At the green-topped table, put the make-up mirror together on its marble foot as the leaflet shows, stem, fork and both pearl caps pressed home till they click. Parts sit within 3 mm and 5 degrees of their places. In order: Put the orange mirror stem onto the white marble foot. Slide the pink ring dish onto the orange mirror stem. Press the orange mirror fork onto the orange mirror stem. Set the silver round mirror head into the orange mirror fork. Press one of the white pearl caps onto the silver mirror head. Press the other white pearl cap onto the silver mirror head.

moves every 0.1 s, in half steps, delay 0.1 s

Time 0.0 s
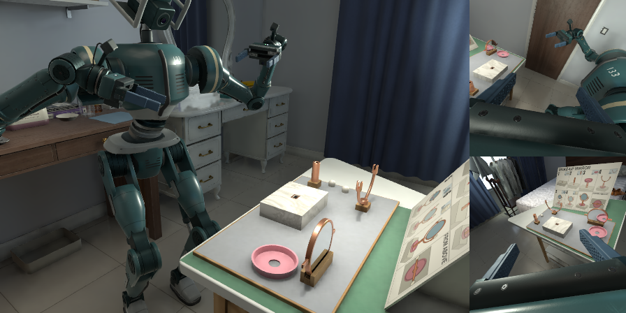C519 R456536443593536507509495401110e340551449 L515517546452529417413489547110e521564628

hold
B504499502
B513497508
B526495517
B540493526
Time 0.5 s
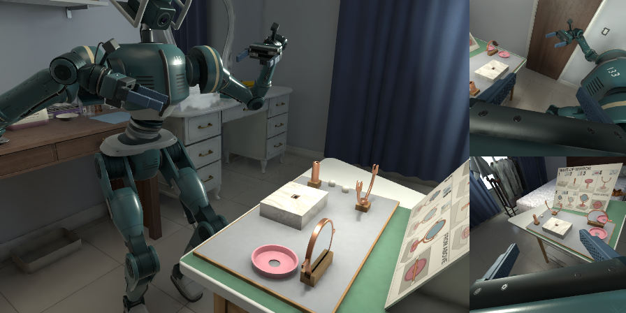C519 R459535441593536508511495401110e342551447 L516517544453529417412489546110e521564627

B551491532
B559489537
B563488540
B565488542
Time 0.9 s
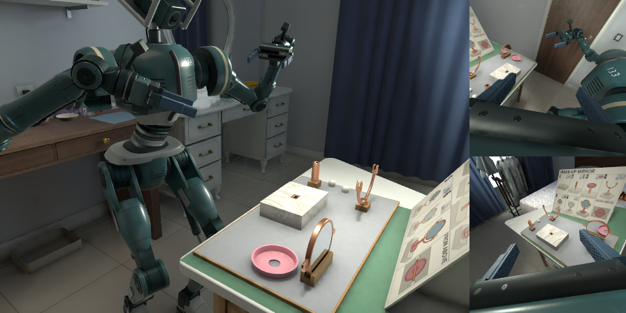C519 R480536425592536517520495402110e361551423 L527517534461529413408489537110e524564619

B563489541
B559490538
B551491533
B541492526
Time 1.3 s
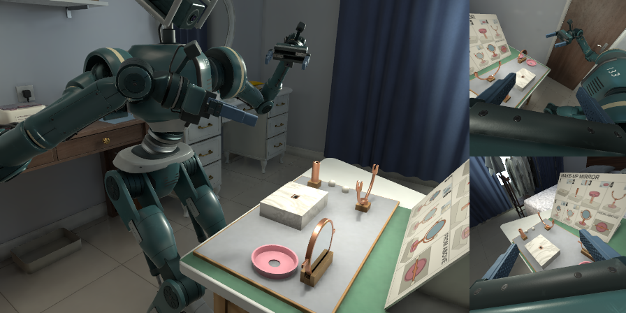C519 R508536410589536528531496405110e389552394 L542517524471529409404489527110e529564607

B529494519
B516497510
hold
hold
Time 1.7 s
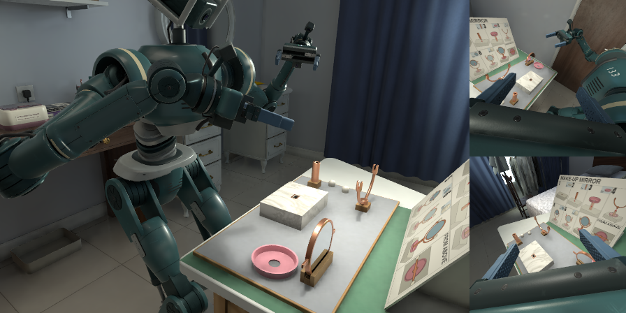C519 R520536405588536532536496407110e405552380 L548518520475529407403488522110e532564601

hold
hold
hold
hold
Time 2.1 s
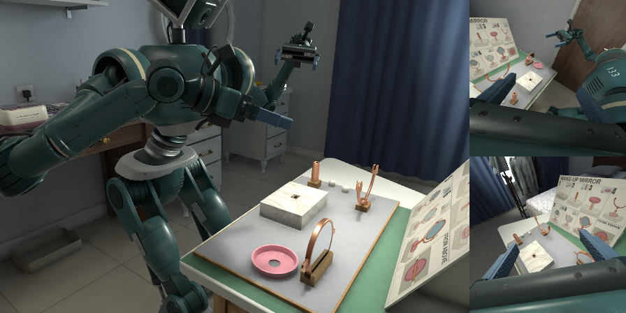C519 R519536405588536532535495407110e405551381 L548517520475529407403489522110e532564602

hold
L501502498
L502506497502500501500
L505512492504498505500e506504494
L508518486507498507500e511506490
L511524483511496509500e512506489
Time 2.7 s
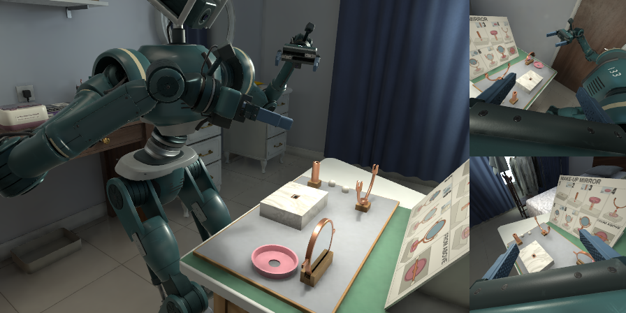C519 R519536405588536532535495407110e405552381 L548519519475530408403487522110e532564601

L513532480513496510500e513506487
L514538473514496511500e515510483
L515544469518496513500e520510479
L512548465520494513500e521508478
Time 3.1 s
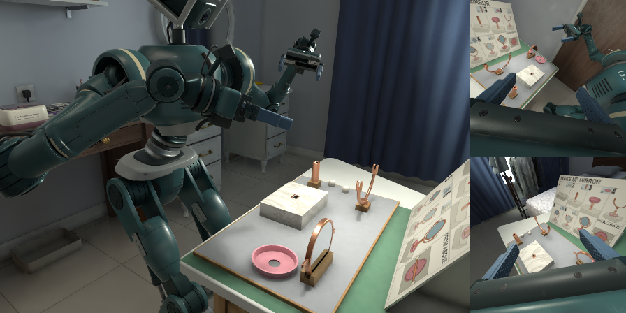C519 R519536405588536532535495407110e405552381 L551525515475536410404478518110e535565598

L512552462522492514500e522510476
L511554460525492513500e526508474
L510558457528492512500e530506471
L509560456529490511500e529506469
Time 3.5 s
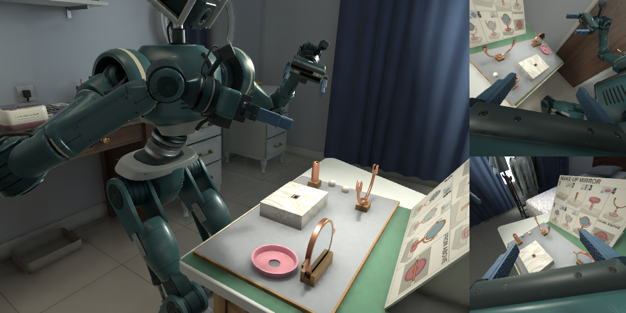C519 R519536405588536532535495407110e405552381 L553536507475547416406466509110e540567593

L507562455528490508500e528506466
L504562455529488506500e528502466
L501560456530488505500e531500465
L499558460529486502500e532496463
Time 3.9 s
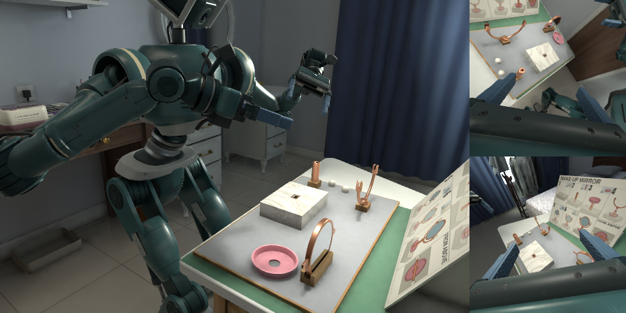C519 R519536405588536532535495407110e405551381 L555549497477562425409459495110e546568587

L500558462529486499500e531494465
L502556466528486496500e529492464
L503552469528486494500
L502546471525484490500
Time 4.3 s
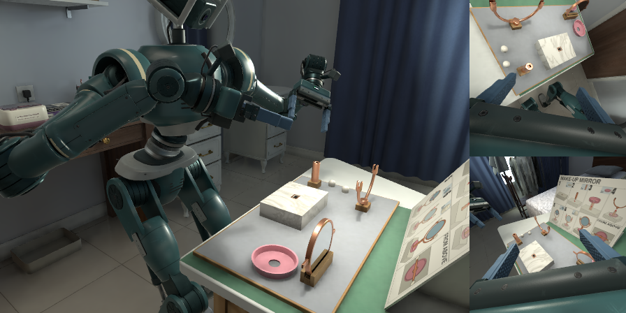C519 R519536405588536531535495407110e405552381 L555561489483577439410462477110e553567579

L501542475524484489500e527484468
L503538480522484488500e526480474
L507536485518486486500e522480476
L507530485517486484500e522484476
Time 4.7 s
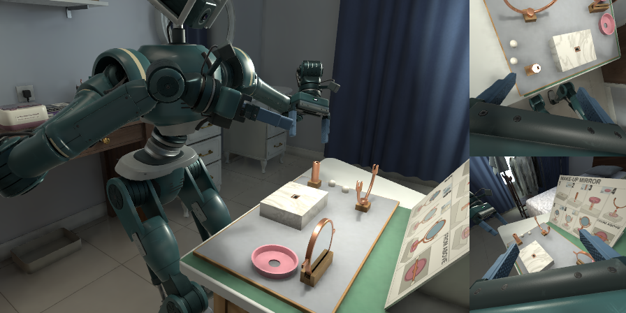C519 R519536405588536532535495407110e405551381 L556570484496588453412475461110e558564572

L507526488514486485500e519484477
L508522491511488486500e515484479
L507518493508490486500e512486484
L506514494507492488500e511486486
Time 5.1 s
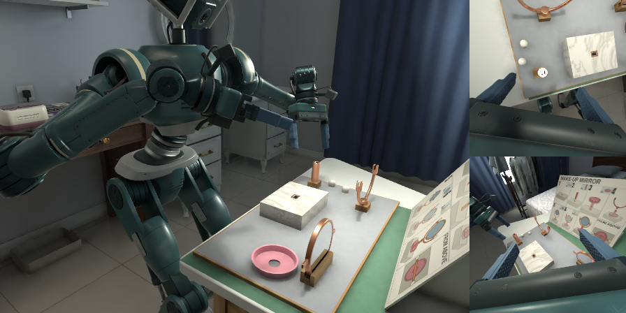C519 R519536405588536532535495407110e405552381 L558576482510592463414489450110e562561568

L507510497506492490500e510488487
L506508499505494492500e508490491
L504506498501496494500e505492496
L503502499500498496500
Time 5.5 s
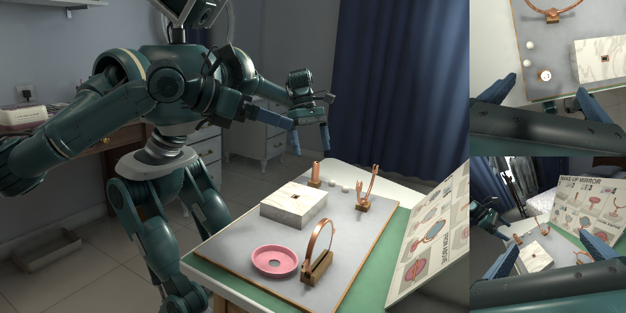C519 R519536405588536532535495407110e405551381 L559578481519593468416498445110e565558565

hold
L500500500
hold
hold
L504510498502498501460
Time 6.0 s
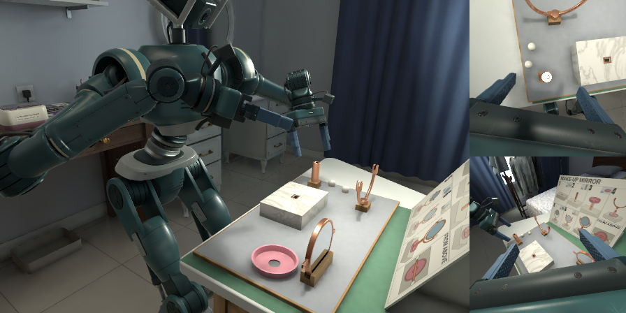C519 R519536405588536532535495407110e405551381 L559579480521593469417500445110e565558565

L506522494502498501460
L509540489502498501460
L512550484502498501460
L511546486502498501460
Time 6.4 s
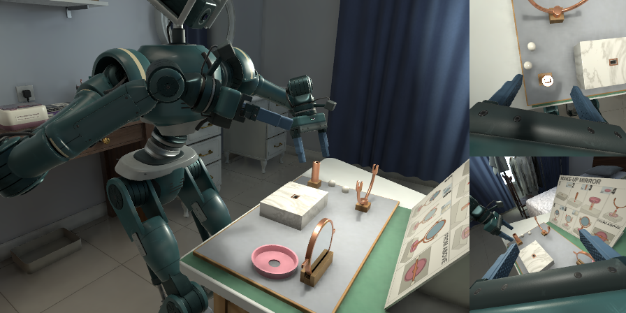C519 R519536405588536532535495407110e405551381 L561585479521593470418500443083e564559564

L507534488500500500460
L505522492500500500465
L503514495
L501506498
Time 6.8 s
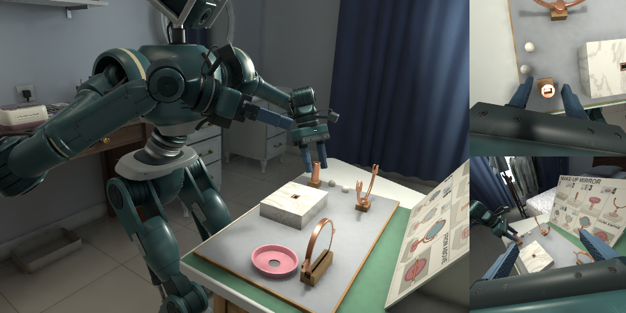C519 R519536405588536532535495407110e405551381 L562591477521593471418500443047e563562564

L500502500
hold
L500500500500500500465
hold
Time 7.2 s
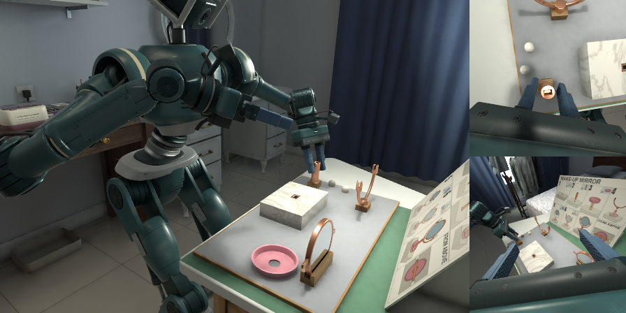C519 R519536405588536532535495407110e405551381 L562592477521593471418500443030e563563563

hold
hold
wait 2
R500512496501502506500 L500492500
R503526492503506511500 L500482500
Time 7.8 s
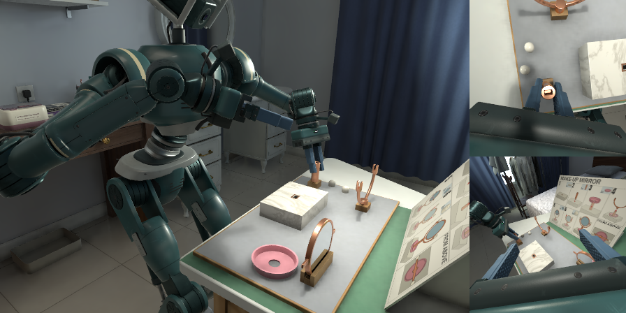C519 R519536405588536532535496407110e405551381 L562592477521593471418500443020e563563564

R504548486502510520500 L499462497
R504564482502514527500 L494446491
R502572478503516533500 L477448462
R501572475503518533500 L459464430e520492399
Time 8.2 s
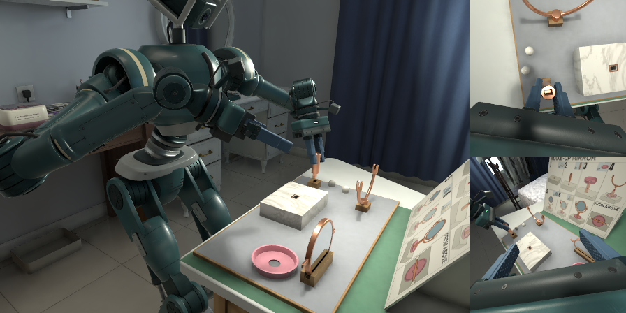C519 R520547402583549526528502404110e406551380 L562583475521593471418500443020e565561561

R500570474503520533500 L447478411e523472387
R499568476502522532500 L445484407e519460390
R494564475500524531500 L444488408e510458393
R493560477501524529500 L446490410499500502500e496470394
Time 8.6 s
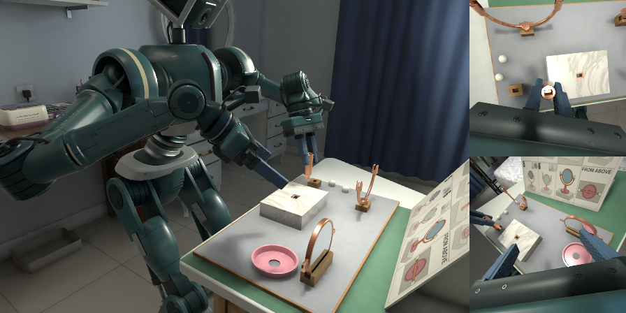C519 R520561397573567515513509401110e410552379 L551579457521593471418501443020e569556539

R491556476499524528500 L450496414e485484403
R489556476499526528500 L456502428e477498420
R489550476497528527500 L474510455
R487546475496528526500 L489514484
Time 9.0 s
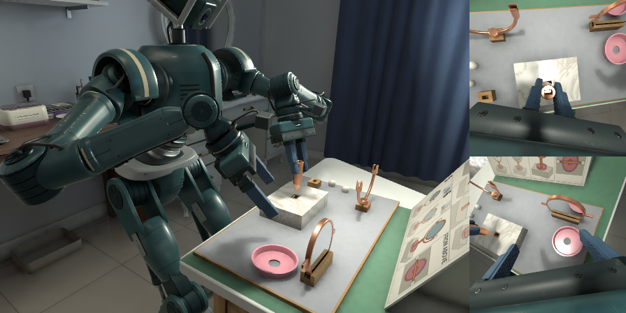C519 R518573392559580503493509401110e415554379 L541578440521593471418501443020e567552519

R488544478497528524500 L500512500
R486542477495528523500
R492546479495526520500
R497550482495522516500
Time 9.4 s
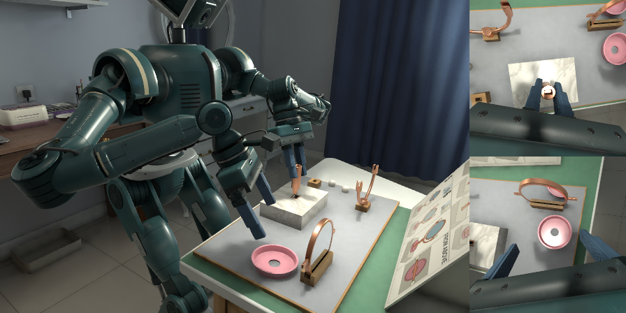C519 R515582387544589490472503404110e420556379 L541580440521593471418500443020e566553517

R505544489497514508500
R507530493
R507514497
hold
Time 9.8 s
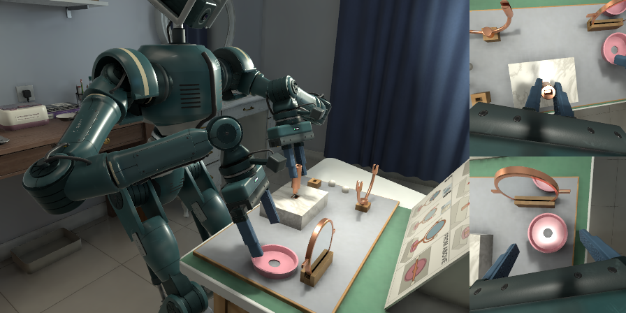C519 R516590385538591485464500407110e423559380 L541580440521593471418500443020e566553517

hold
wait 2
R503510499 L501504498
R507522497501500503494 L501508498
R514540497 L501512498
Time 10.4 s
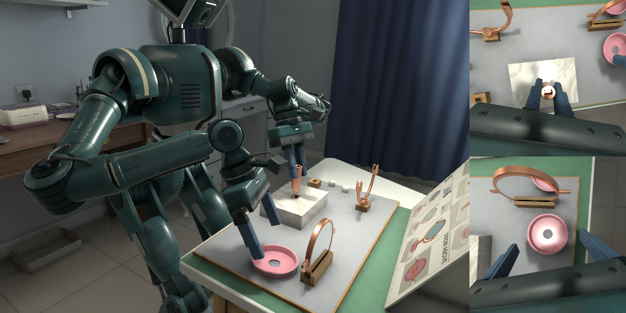C519 R516592385538591485464500407110e423559380 L541581440521593471418500443020e566553517

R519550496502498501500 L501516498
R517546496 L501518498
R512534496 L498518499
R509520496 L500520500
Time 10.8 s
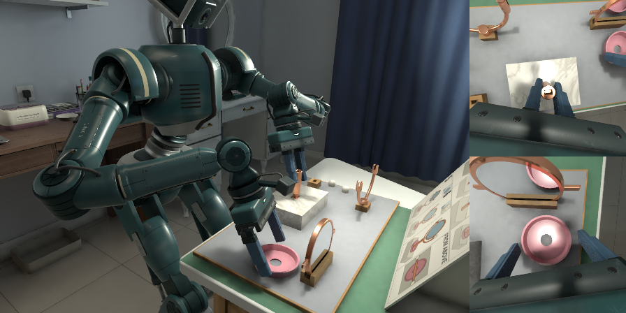C519 R520601384537592486465500406104e426563382 L541584439521593471418500443020e565555518

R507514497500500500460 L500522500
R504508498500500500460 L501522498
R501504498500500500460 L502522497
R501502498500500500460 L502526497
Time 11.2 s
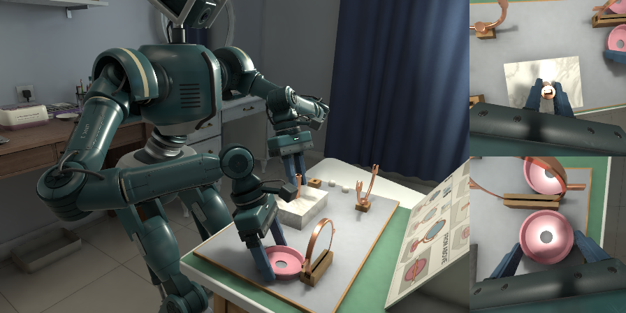C519 R521603384538592486465500406090e427564382 L541586439521593470418501443020e565556518

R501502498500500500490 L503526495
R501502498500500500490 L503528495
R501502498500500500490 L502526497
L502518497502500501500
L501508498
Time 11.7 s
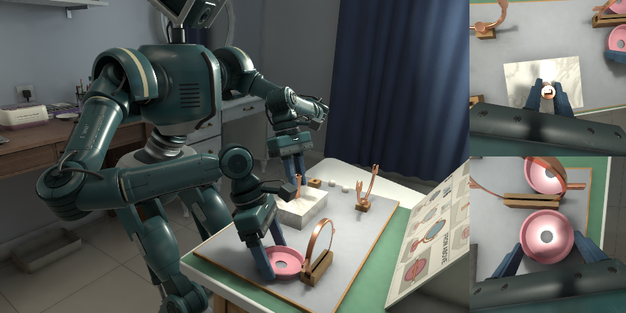C519 R521603384538592486465500406089e426564382 L541587439522593470418501442020e565556518

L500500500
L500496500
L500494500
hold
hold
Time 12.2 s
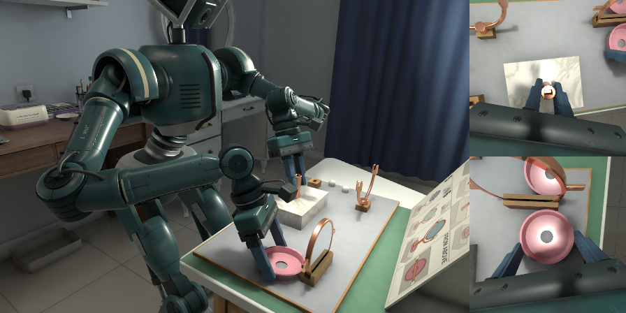C519 R521603384538592486465501406089e426564382 L541587439522593471418501442020e565556518

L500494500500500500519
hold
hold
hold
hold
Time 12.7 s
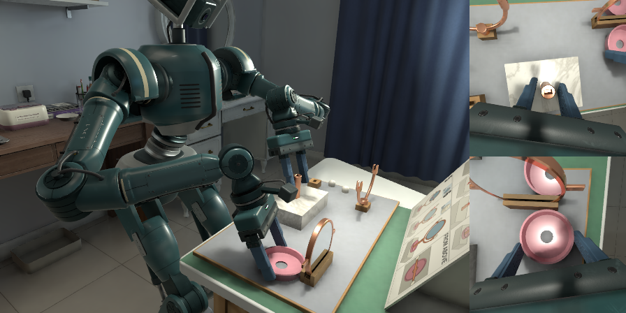C519 R521603384538592486465500406089e426564382 L541586439522593471418501442039e565556518

hold
R496496502 L500492500502502501500
R491488506 L500474500502506501500
R491476506 L503452499503514499500
R495464504 L511434502506522499500
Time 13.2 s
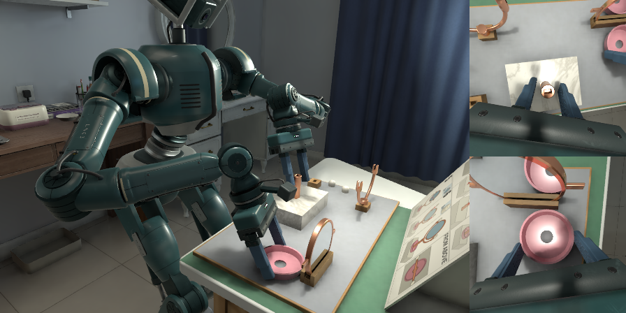C519 R520602384538592486465500406089e426563382 L541583439521593471417501444039e565554518

R504452519 L525438501507530500500
R515440547 L541460502507536500500
R524438574 L550482503507538500500
R529442589 L554492503507538500500
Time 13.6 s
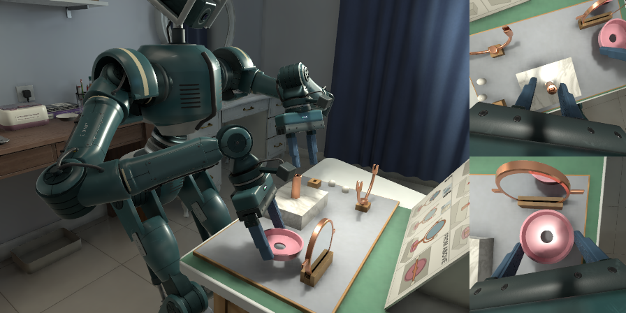C519 R521593389538592486465501406089e429562381 L546572439515595471408503462039e568547519

R531450597 L556498502507538500500
R532454600 L557504503508538498500
R532456600e592472510 L561508505510538499500
R532456600502500501500e593444506 L561510505510538499500
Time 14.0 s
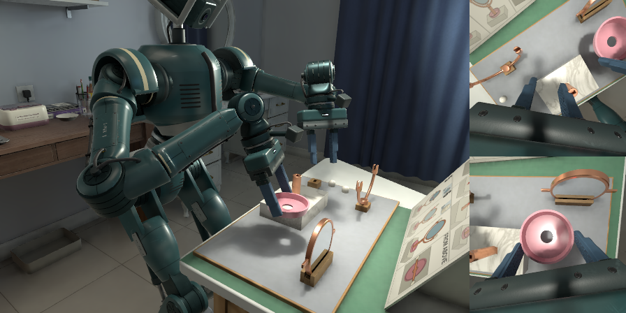C519 R527582409538592486465500406089e446562383 L557571440507596474401504489039e570544523

R532458600e594426509 L559510504507538500500
R533462603e593422518 L559512504507538500500
R528476591e580430524 L561514505508536498500
R522498570e556458523 L561514505508538498500
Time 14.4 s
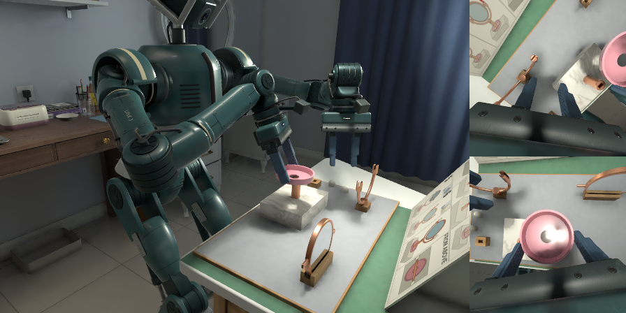C519 R534573430537592486465500406089e465549386 L570573441499598479401503516039e571542525

R514516542 L558518505508538498500
R506522518 L554522503507538500500
R501516503500500500500 L546532502507536500500
R500508500 L533546504506532499500
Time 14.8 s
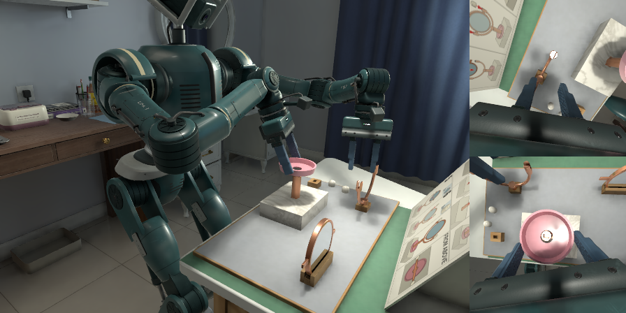C519 R537574440537592487465501406089e473544389 L581577443494599486409501542039e571540522

L518550504506524499500
L506540501504514498500
L501524498501508498500
hold
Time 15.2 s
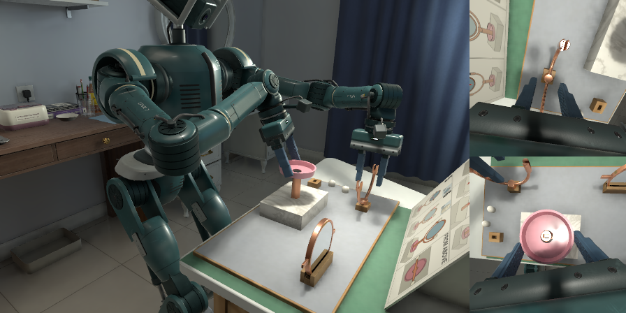C519 R537576440537592486465501406089e473545389 L586586443492599491418499558039e570542520

L502502501500500500500
hold
hold
R502502501 L497508501500500500488
R502504504 L496520502
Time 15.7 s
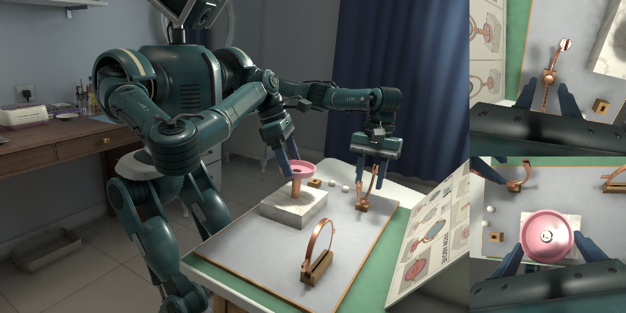C519 R537575440537592487465501406089e473545389 L586587443492599491419499559039e570543520

R502506504 L495538504
R502508501 L495546504499500502500
R500512500 L497544501
R500516500 L498534499
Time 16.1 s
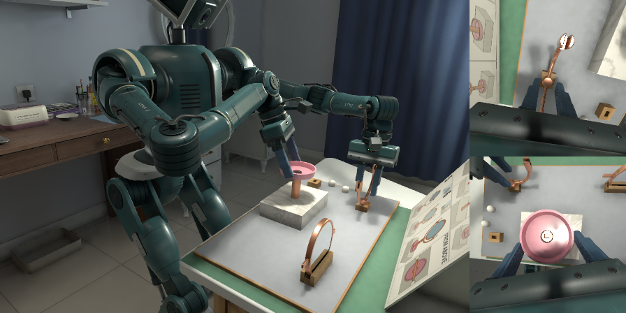C519 R537577441537592487465501406089e473545390 L585594444491599491419499559027e569546521

R500528500 L498522499
R500540500 L500514500500500500472
R500550500
R500550500 L500502500
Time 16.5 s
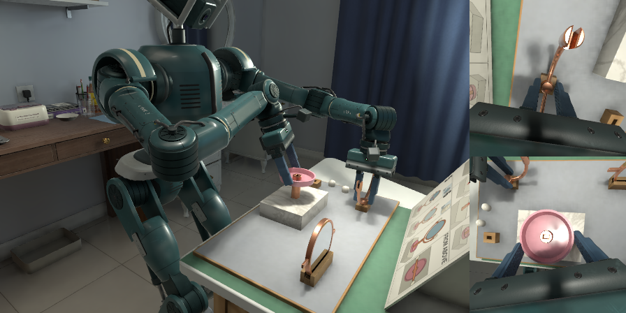C519 R537582441537592486465500406089e472548390 L585599444491599490419498559021e569548521

R500544500
R501532498
R500520500
R500510500
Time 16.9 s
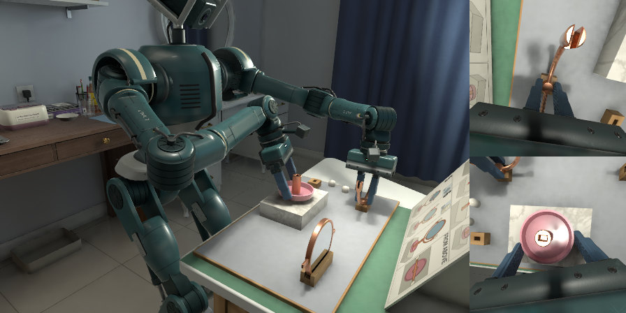C519 R537591441537592486465500406089e470553390 L585599444491599490419499559020e569548521

R500504500
hold
hold
R500500500499500502517
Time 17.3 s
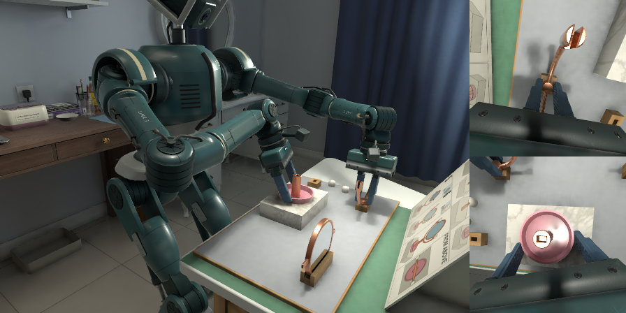C519 R537593440537592486465500406089e470553390 L585599444491599490419499559020e569548521

hold
hold
hold
R500498500
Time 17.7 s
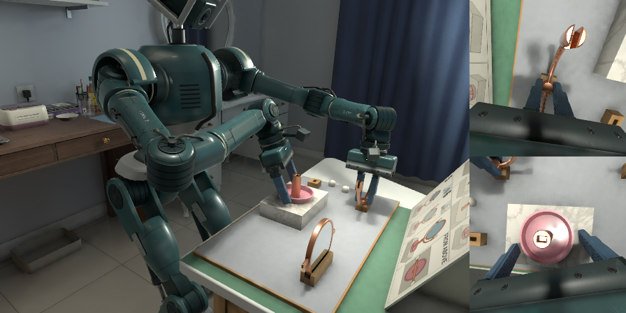C519 R537593440537592486465500406106e470553391 L585599444491599490419499559020e569548521

R500486500
R500468500
R500444500500498500500
R501428498500492500500
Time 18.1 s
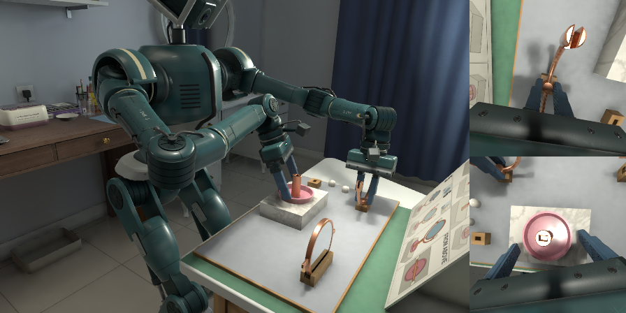C519 R537588440537592486465500406106e471552390 L585599444491599490419499559020e569548521

R501430487501480498500
R501444472501468498460 L500500500
R501462453500462500460 L500494500
R500474439500460500460 L497482501
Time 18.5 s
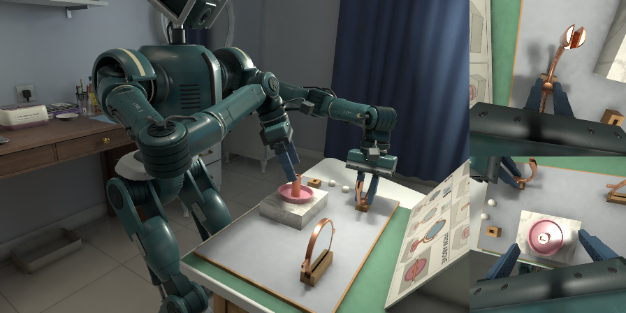C519 R537575437539592493481501402106e469545387 L585599444491599490419498559020e569548521

R501484430501460498500 L488454500
R501486427501460498500 L471434498
R499488426498460499500 L438428497
R498488423498460499460 L413438495
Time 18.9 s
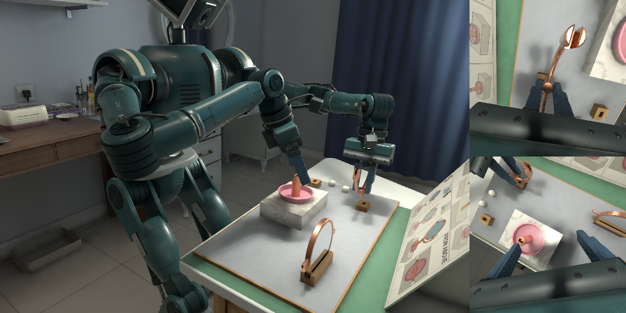C519 R538571422540591505509501400096e457542380 L581589444491599490419499559020e570545522

R498490423501462498460 L397446495
R498490423501462498460 L393450494501500503500
R500488425501460498460 L393454494
R500488425500460500500 L393456494
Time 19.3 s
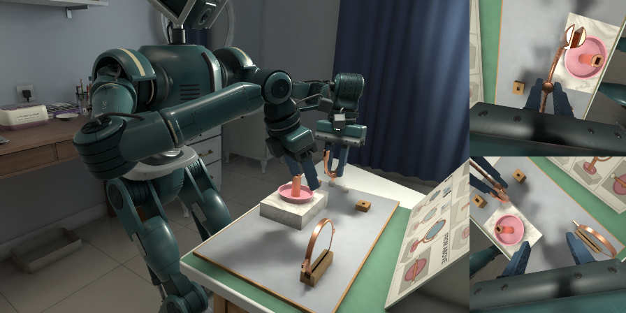C519 R537569406538591516537501407060e448541377 L560578442491599490419499559020e570543521

R498488423498460499500 L397460495e493480470
R498490423498460499500 L408470497e493476470
R499492422499460497500 L441490496e496486483
R500494425501460498500 L475508499
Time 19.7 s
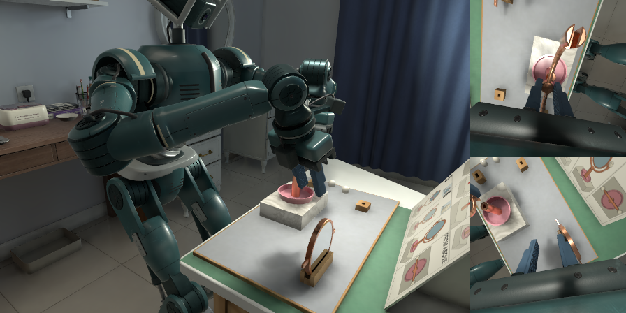C519 R537567390533591527561501421034e447539376 L540571441492599490419499559020e569539515

R503502431500462500500
R504510444498466499500
R505520470498480499500
R504522493
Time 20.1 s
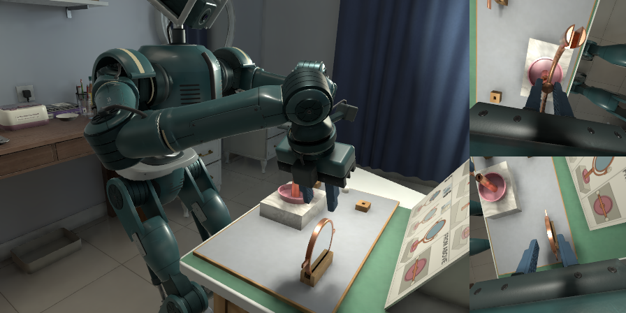C519 R537568377526590535579501439034e453537378 L539572441491599490419499559020e568539514

R504516505
hold
hold
hold
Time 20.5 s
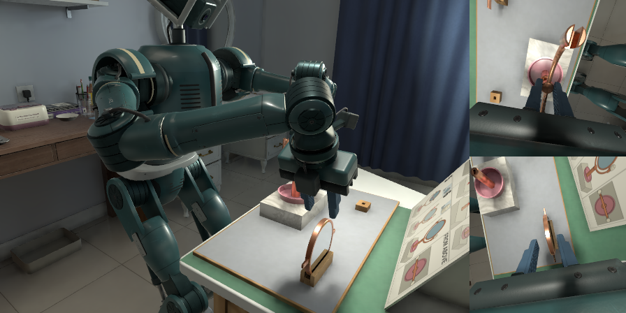C519 R538570378525590535580501440034e454538378 L539572441491599490419499559020e568539514

R502510501 L502504497
R506520506500500500490 L503508495
R509536512 L502512497
R511544516 L501512498
R509542515 L500512500
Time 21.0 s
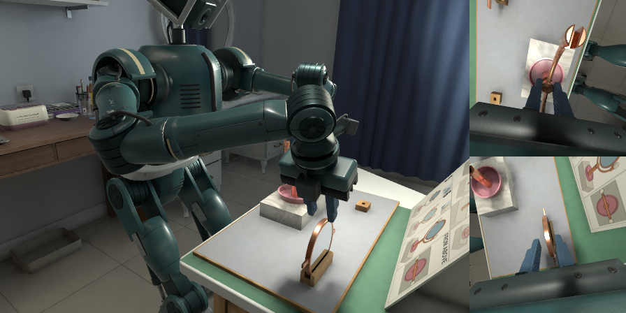C519 R539574379525590535580501440024e454540378 L540574440491599491419498559020e568540514

R508530510 L500514500
R505520508 L500518500
R504512505500500500476 L500522500
R502506504 L500524500
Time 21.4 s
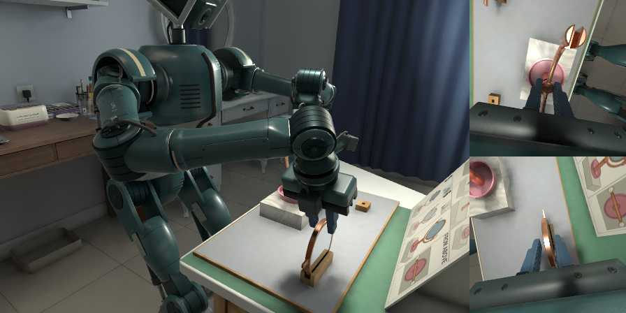C519 R541581381525590535580501440024e454543379 L540577440491599490419499559020e568541514

R502502501 L500524500
L500530500
L500532500
hold
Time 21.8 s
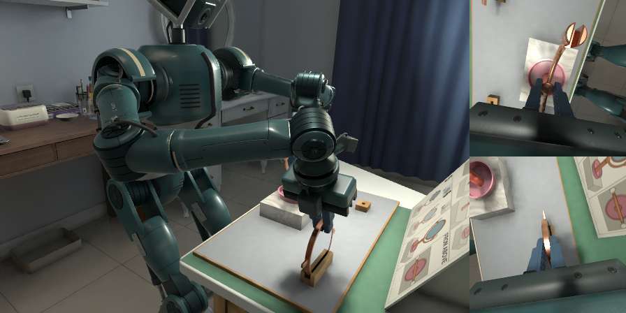C519 R541582382526590534580500440009e455543379 L540579440492599490419499559021e568542515

hold
L500512500
R501502498500500500500 L501500503
L501494503
